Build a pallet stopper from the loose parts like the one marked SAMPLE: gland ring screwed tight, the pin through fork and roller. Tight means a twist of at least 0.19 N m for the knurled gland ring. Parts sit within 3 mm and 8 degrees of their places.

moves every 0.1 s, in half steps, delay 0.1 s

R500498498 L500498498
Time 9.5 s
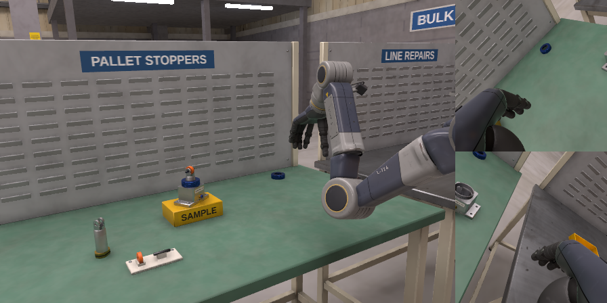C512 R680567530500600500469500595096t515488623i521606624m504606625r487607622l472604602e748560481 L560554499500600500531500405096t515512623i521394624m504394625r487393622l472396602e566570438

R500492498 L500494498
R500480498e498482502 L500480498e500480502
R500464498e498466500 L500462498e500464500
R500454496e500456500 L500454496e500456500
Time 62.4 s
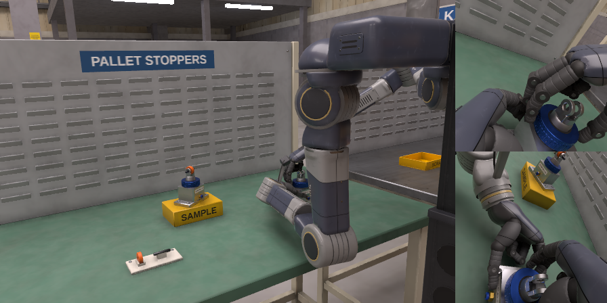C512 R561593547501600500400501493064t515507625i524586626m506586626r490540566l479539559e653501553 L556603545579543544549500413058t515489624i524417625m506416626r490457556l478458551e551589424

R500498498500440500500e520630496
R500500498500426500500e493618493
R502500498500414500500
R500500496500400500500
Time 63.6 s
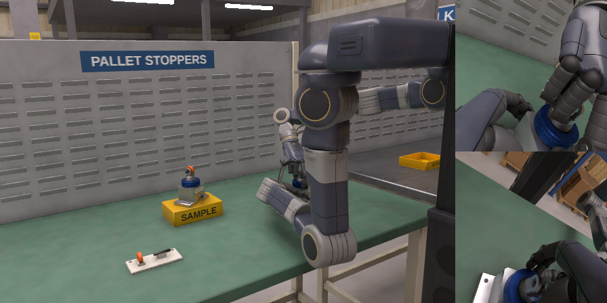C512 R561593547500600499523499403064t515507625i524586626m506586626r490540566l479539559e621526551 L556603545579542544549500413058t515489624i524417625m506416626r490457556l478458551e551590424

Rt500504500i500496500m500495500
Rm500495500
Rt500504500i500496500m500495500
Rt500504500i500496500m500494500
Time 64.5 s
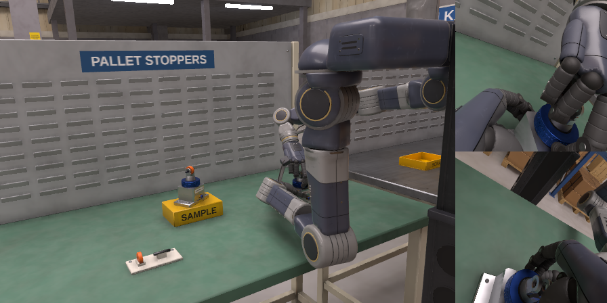C512 R561593547501600499524499403055t515510624i524580626m506580626r490540566l479539559e621526551 L556603545579542544549500413058t515489624i524416625m506416626r490457556l478458551e551590424

Rt502531494i498484498m500483496r500500497l501501497
R500498498500512500500t502532493i499483497m500482495r500500497
R500498498502528500500r500500497l500500498
R502498500502556500500r500500497l500500498e555506511
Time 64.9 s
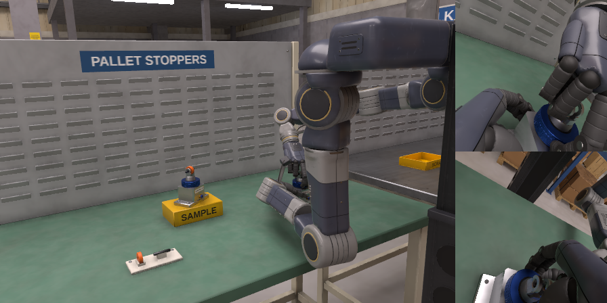C512 R561593547501600499517499401052t515512624i524579625m506579625r490540562l479540556e622527551 L556603545579542544549500413058t515489624i524417625m506416626r490457556l478458551e551590424

R502498500502588500500r500500497l500500498
R502498500500604500500e610510509
R502498500500608502500r500501497l500501498
R502498500502606500500e603492496
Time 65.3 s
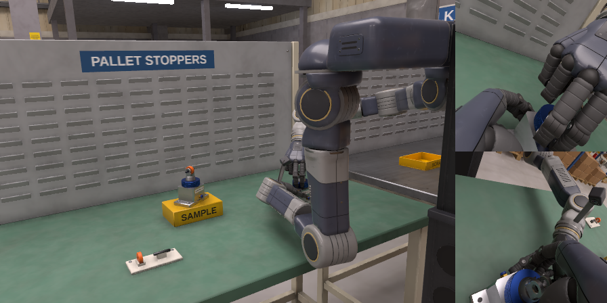C512 R561593547501600500453500412052t515513624i525579625m507580625r490540559l479540553e639528554 L556603545579542544549500413058t515489624i524416625m506416626r490457556l478458551e551590424

R502498500502604500500e585472494
R500498500502592502500t503532493r499501499l500501499e557448498
R502498500502572502500
R502498500502558500500e508436503
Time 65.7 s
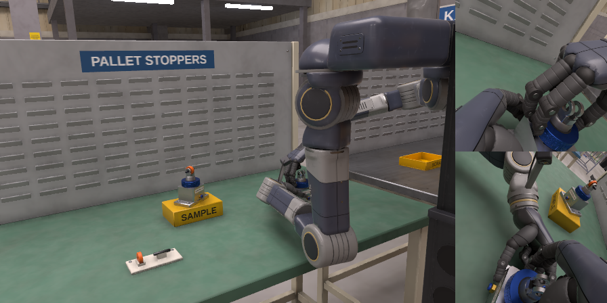C512 R561593547501600500406501466052t515512624i525579625m507579625r490542557l478541552e657522553 L557603545579542544549500413058t515489624i524416625m506416626r490457556l478458551e551589424

R500498500500554498500
R500498498500550500500e466404501
R502498498502542500500
R502498498500538498500
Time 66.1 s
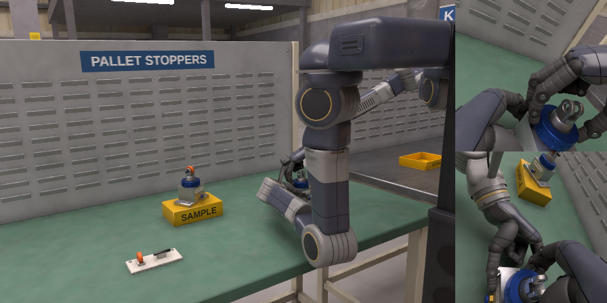C512 R561593547500600500400501505052t515512625i525578625m507579625r490542556l478542551e655505553 L557603545579542544549500413058t515489624i524417625m506416626r490457556l478458551e551590424

R500498496500538498500
R502498496500538500500t504533493m499483496r500501499e504524504
R502498496500540500500
R500500498500558498500
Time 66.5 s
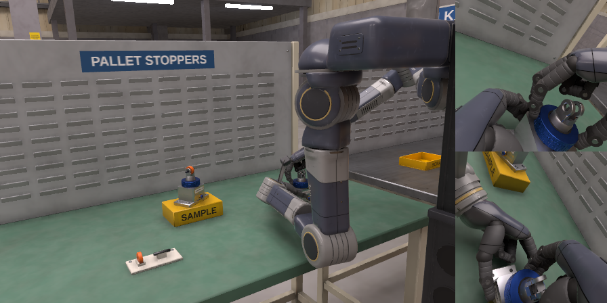C512 R561593547501600499405501533052t515512625i525579625m506579625r490542556l478542551e652502553 L557603545579543544549500413058t515490624i524417625m506416626r490457556l478458551e551589424

R500498498500582498500e471572507
R500498498502598500500e441562506
R498498498502606500500e413552504
R498498498500610498500
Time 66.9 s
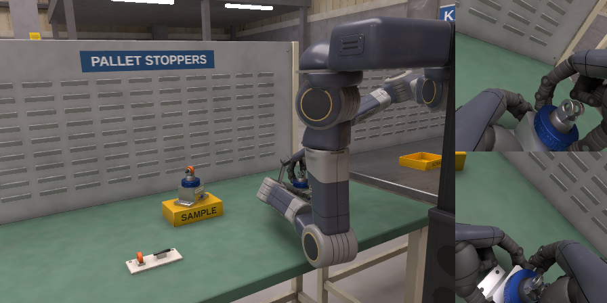C512 R561593547500600499444501583052t516512625i524578625m506579625r490543556l478542551e647516555 L557603545579543544549500413058t515490624i524417625m506417626r490457556l478458551e551590424

R498498496500610498500e395544488
R498498496502608498500
R500498496500608496500e408530475
R502498496498580496500e434504481
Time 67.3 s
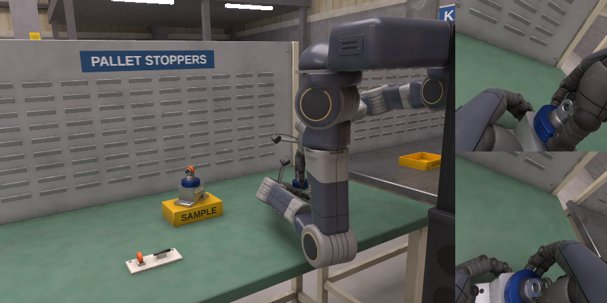C512 R561593547500600500523500597052t516512625i524578625m506579625r490543556l478542551e626526553 L556603545579543544549500413058t515490624i524417625m506416626r490457556l478458551e551590424

R500496496500536498500
Rt502533493
hold
Rt502532493i498485498m500484496
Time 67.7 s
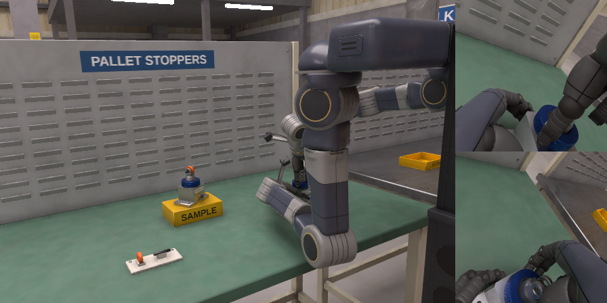C512 R561593547500600500548500588052t516512625i524578625m506579625r490543556l478542551e618527550 L556603545579543544549500413058t515490624i524417625m506416626r490457556l478458551e551590424

Rt501516498i499493499m500492498
Rt500499500i501500500m499500500
Rt500498500i500501500m500501500
Rt500497500i500502500m500502500
R502498496t500497500i500503500m500503500
Rt500495500i500507500m500506500r500499502l500499501
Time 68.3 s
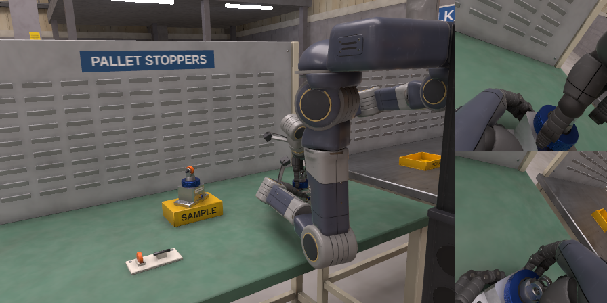C512 R561593547501600500548500588057t516509625i525581625m506581626r490543556l478542551e618527550 L556603545579542544549500413058t515490624i524417625m506416626r490457556l478458551e551590424

Rt500497500i499505500r500499504l501497503
Rt500499500m500502500r500497505l501498505
R502500498500490500500t500501500r500499506
R502502498500474500500l500500502
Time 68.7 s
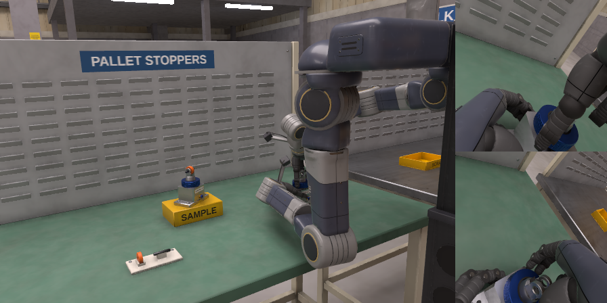C512 R561593547501600500547500588066t516506625i524587625m506587626r490540561l479539555e618527550 L556603545579542544549500413058t515490624i524417625m506416626r490457556l478458551e551590424

R500500498500448500500r500501503l500500502e533476513
R500498500500416502500r500500502
R502498498500398500500r500500502l500500502e582456522
R504500496498394500500e593450517
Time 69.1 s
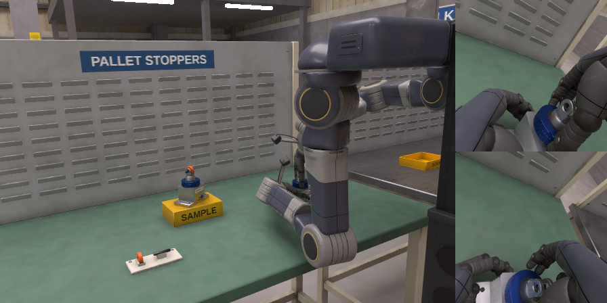C512 R561593547501600500499500600065t516507625i524587625m506586626r490540565l478539558e626522553 L556603545579542544549500413058t515490624i524417625m506416626r490457556l478458551e551589424

R502500498498392500500l501500502
R500498498498392502500e598452502
R502498496498398502500 Le498498502
R502498496500408502500e539432490
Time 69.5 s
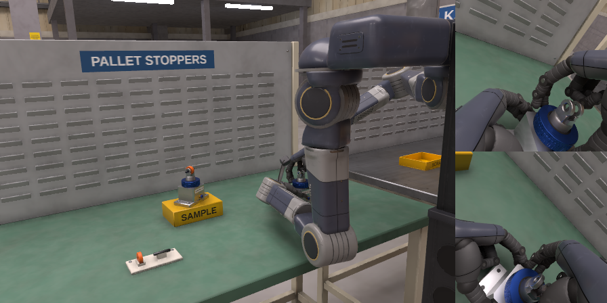C512 R561594547502600499426502567065t516507625i524587625m506586626r490541566l479539560e646512555 L556603545579543544549500413058t515490624i523417625m506416626r490457556l478458551e551589424

R500500496498420502500
R498496502498442502500
R498494502500464504500
R500496500500474502500e475464491
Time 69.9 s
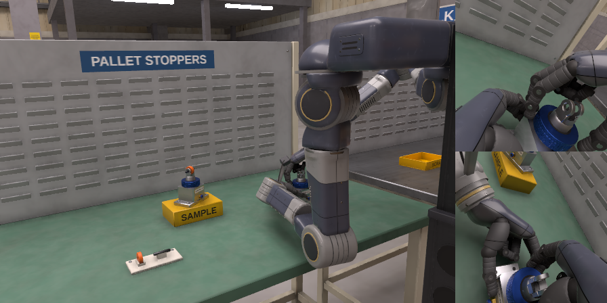C512 R561594547502600500403502523065t516507625i524587625m506586626r490541566l479539560e648496552 L556603545579543544549500413058t515490624i524417625m506416626r490457556l478458551e551590424

R500498500500476500500
R498498500500474502500
R500500496500474502500
R502498498500474500500
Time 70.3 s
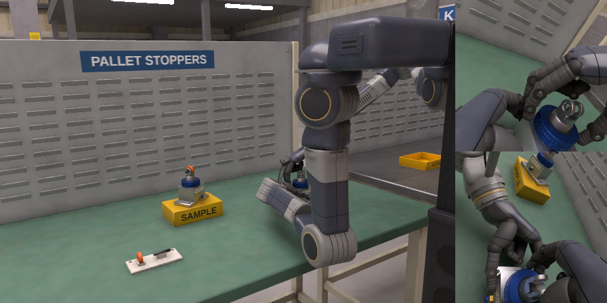C512 R561594547501600499400501501065t516507625i524587625m506586626r490541566l479539560e648495552 L556603545579542544549500413058t515490624i524417625m506416626r490457556l478458551e551589424

R500498498500472500500e536576506
R500500498500458500500e536606502 Le498502502
R500500498500438500500e519628496
R502498498500424500500e489612493
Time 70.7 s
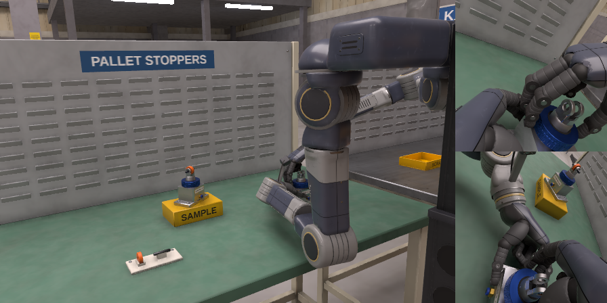C512 R561594547501600500402501479065t516507625i524587625m506586626r490541566l479539560e657513554 L556603545579542544549500413058t515490624i524417625m506416626r490457556l478458551e551589424

R502498498500410500500
R500500496500398500500
R500500496500392500500e397504506
R500500496500392500500
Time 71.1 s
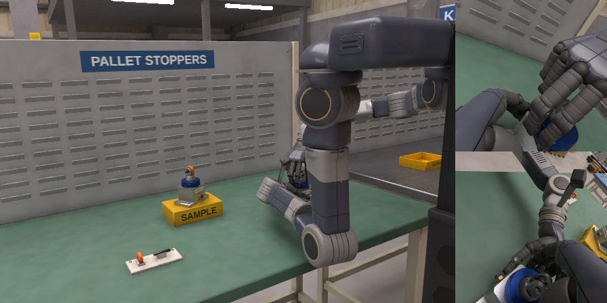C512 R561594547500600499445499416065t516507625i524587625m506586626r490541566l479539560e648531553 L557603545579543544549500413058t515490624i524417625m506416626r490457556l478458551e551589424

R500498498500392498500e380476492
R500498498502396498500e381468486
R498496500502432500500
hold
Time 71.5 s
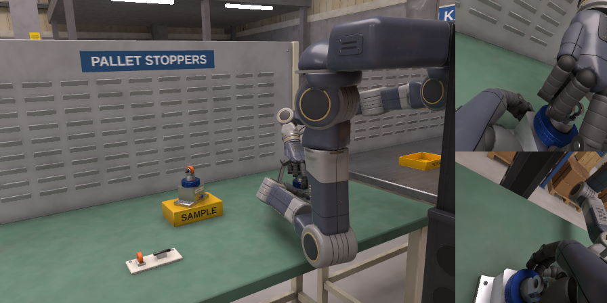C512 R561594547500600499519499402065t516507625i524587625m506586626r490541566l479539560e624527552 L556603545579542544549500413058t515490624i524417625m506416626r490457556l478458551e551590424

hold
Rt499503500i500496500m500496500
Rt499504500i500495500m500495500
Rt500504500i500495500m500495500
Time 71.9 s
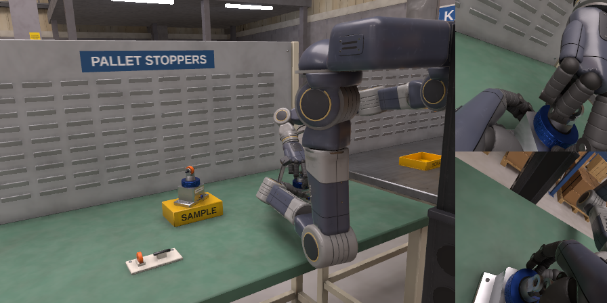C512 R561593547500600499523499403061t515508625i524584625m506584626r490541566l479539560e621526551 L557603545579543544549500413058t515490624i524417625m506416626r490457556l478458551e551590424

Rt500504500i500495500m500495500
Rt500504500i500499500m500500499
Rt500500499m500499499
Rt501510499i499495500m500494499r500500499l500500499
Rt501522497i499488499m500487498r500500497l500500497
Rt502531494i499483498m500483496
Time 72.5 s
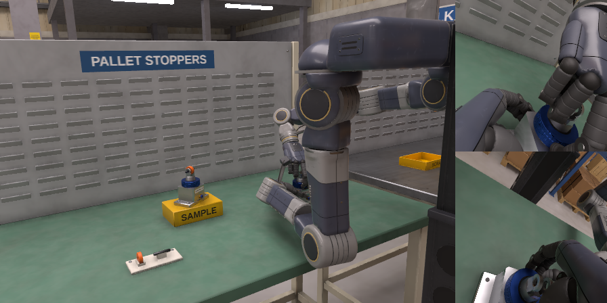C512 R561594547500600499523499403055t515512624i524582625m506582625r490541566l479539560e621526551 L556603545579542544549500413058t515490624i524417625m506416626r490457556l478458551e551590424

R502498498500514500500r500500497l501500497
R502498498500532500500t502532493i498482497m500482495r500500497
R502500498502562500500l501501498e561506512
R502500498502592500500r500500497l500500498
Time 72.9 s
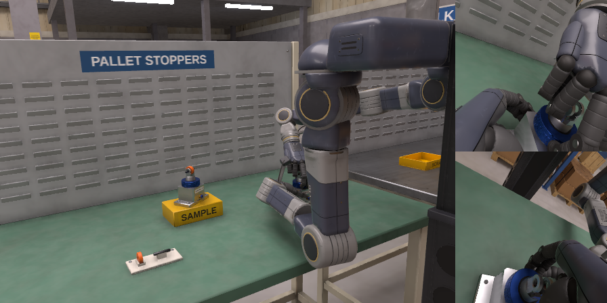C512 R561593547501600499511499401052t514513624i524580625m506580625r490540562l479539556e624527552 L556603545579542544549500413058t515490624i524417625m506416626r490457556l478458551e551590424

R502498500500606500500e608508509
R502500500500608500500t504532492r500501497l500500498
R502500500502606500500e597490495
R502498500502602500500
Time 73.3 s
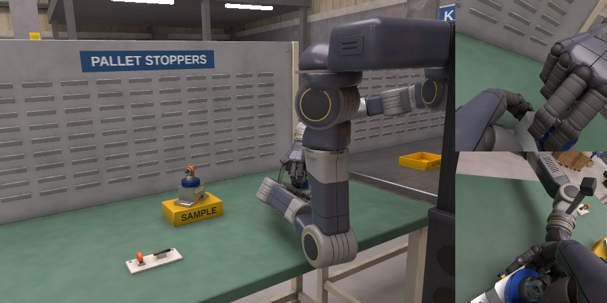C512 R561594547501600500440501420052t514513624i524580625m506580625r490541559l479539553e646528554 L556603545579542544549500413058t515490624i524417625m506416626r490457556l478458551e551590424

R500498498502586502500r500501498l500501499e553452497
R500498498502566502500e520436502
R500498498500556500500
R500498498500552500500m500483496r499501499l500501499e484420502
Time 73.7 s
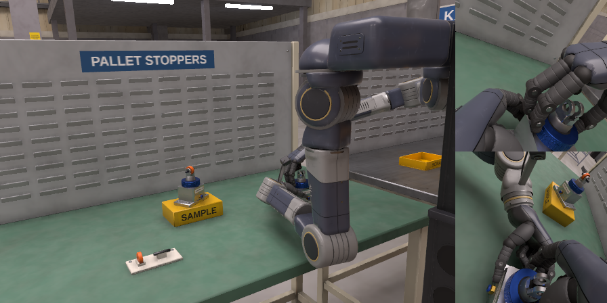C512 R561594547501600500404501473052t515513624i524579625m506580625r490542556l478540552e658518553 L557603545579542544549500413058t515490624i524417625m506416626r490457556l478458551e551590424

R500498498502546500500e460402500
R500498498500542498500
R500498498500538498500
R502498496500536500500e488492499
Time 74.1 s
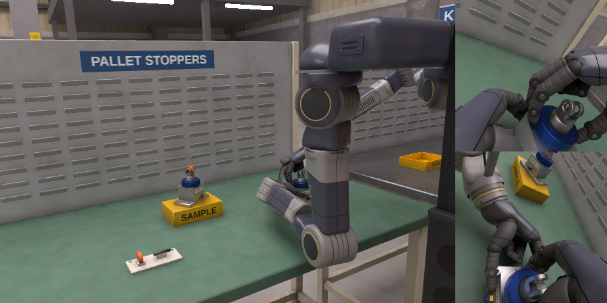C512 R561594547501600500400501505052t515513624i524580625m506580625r490543556l478541551e652500553 L557603545579542544549500413058t515490624i524417625m506416626r490457556l478458551e551590424

R502498496500536500500
R500498496500538500500
R500500496500558498500e501560510
R500498498500584498500
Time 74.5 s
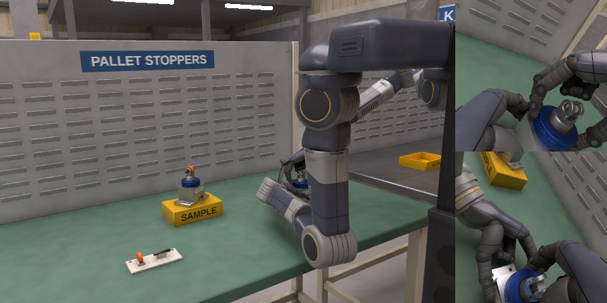C512 R561594547500600500406501535052t515513624i524579625m506580625r490543556l478541551e653504554 L557603545579543544549500413058t515490624i524417625m506417626r490457556l478458551e551590424

R498498498500600500500e441568506
R498498498502608500500e411554503
R498498498502610498500
R498498498500610498500e397544488
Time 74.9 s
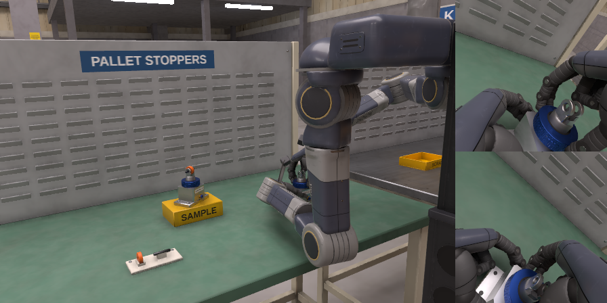C512 R561594547500600499444501583052t515513624i524579625m506579625r490543556l478541551e642518555 L557603545579543544549500413058t515490624i524417625m506416626r490457556l478458551e551589424

R500498498500608498500
R500498498500608496500t505533493i498484497m500484496e410530475
R500498496500580496500e434504481
R500496496500536498500
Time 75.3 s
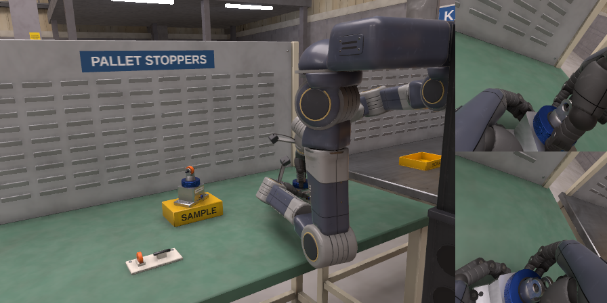C512 R561594547500600500533500594052t514512624i524579625m506579625r490543556l478541551e622527551 L556603545579543544549500413058t515490624i524417625m506416626r490457556l478458551e551589424

hold
hold
Rt503524496i498489498m500488497
Rt501507500i500497500m500497500
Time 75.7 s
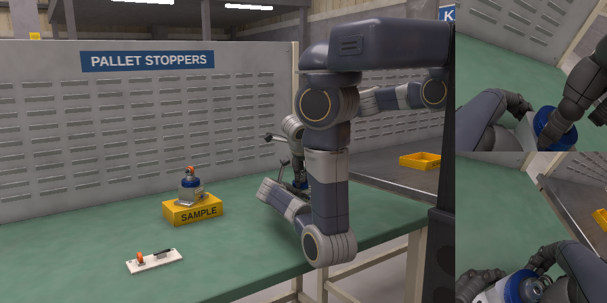C512 R561594547501600500548500588052t515512624i524579625m506579625r490543556l478541551e618527550 L556603545579543544549500413058t515490624i524417625m506416626r490457556l478458551e551590424

Rt500499500i500501500m500501500
Rt500498500i500502500m500502500
Rt500497500i500503500m500503500
Rt500496500i500504500m500504500
Rt500495500i500506500m500506500r500497503l501498503
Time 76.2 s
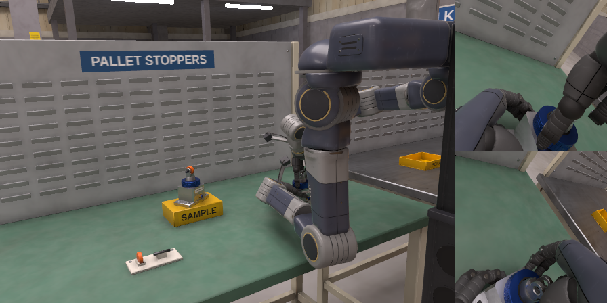C512 R561593547501600500548500588058t515510624i524582625m506582626r490543556l478541551e618527550 L556603545579542544549500413058t515490624i524417625m506416626r490457556l478458551e551590424

R502500498t500498500i500503500m501503500r500498506l501498505
R502500498500496500500l500499504
R502502498500484500500m500499499r500500503l500500502
R502502498500464500500t500501500r500500502l500500502
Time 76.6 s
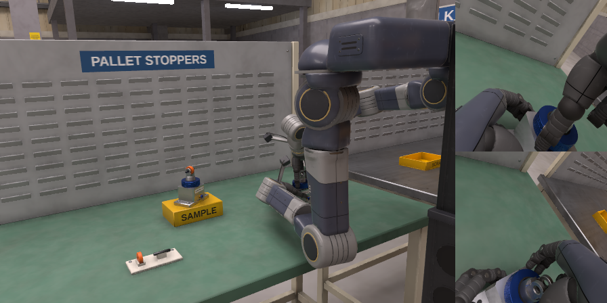C512 R561594547501600500545500589066t514506624i524586625m506587626r490540561l478540556e618527550 L556603545579542544549500413058t515490624i524417625m506416626r490457556l478458551e551590424

R502500498500432500500r500500502e548468519
R502498498498404500500r500500502l501500502
R502498498498394500500r500500502l501500502e590452521
R502498498500392502500r500500502e593448513
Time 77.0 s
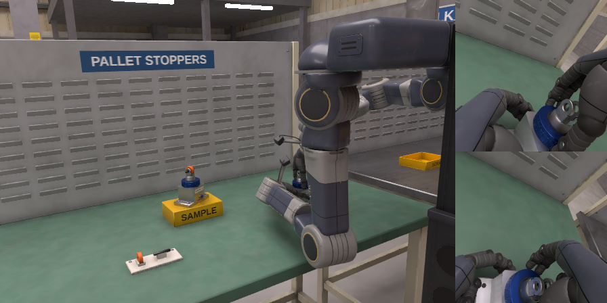C512 R561594547501600499489501599065t514507624i524586625m506586625r490540564l478539558e628521554 L556603545579542544549500413058t515490624i524417625m506416626r490457556l478458551e551590424

R502498496500392502500r500500502l500500501
R502498496498394502500l500500501e587450496
R502500498498404502500
R502500498498412502500e517422488
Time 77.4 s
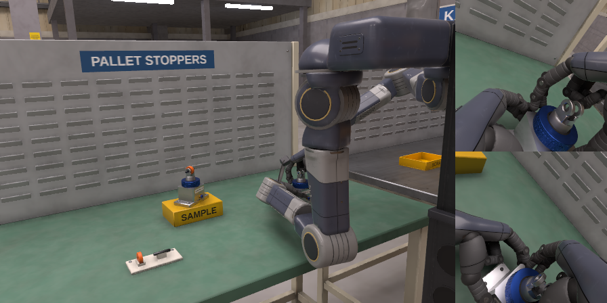C512 R561594547502600500420502560065t514507624i524586625m506586625r490540566l478539559e647510555 L556603545579543544549500413058t515490624i524417625m506416626r490457556l478458551e551590424

R500498498498430502500
R498494500500458502500
R498496500500474502500e463446486
R500496502500478502500e475468491
